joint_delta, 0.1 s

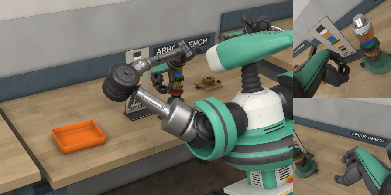R joints 123 82 -72 116 -79 68 -132, 540 -235 222, 0 50 -87, 100 0 0, 32, tips 15 15 124, 15 79 125, 6 44 74, -10 40 66, -22 39 60. L joints 152 45 -100 127 85 -90 93, 496 103 172, 1 0 -100, -97 -24 -1, 30, tips 17 -23 125, 24 -69 125, 6 -69 125, -10 -42 56, -22 -42 51. Torso joints 73. Base. Camera -769 1017 957, 74 -49 -47, -54 -84 2

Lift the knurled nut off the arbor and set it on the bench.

R500500500500500501501501t500500500i500500500m501500500r500500500l500500500 L462545454572424534532485t501478494i498511497m501510496r500500500l500500500 B500500500
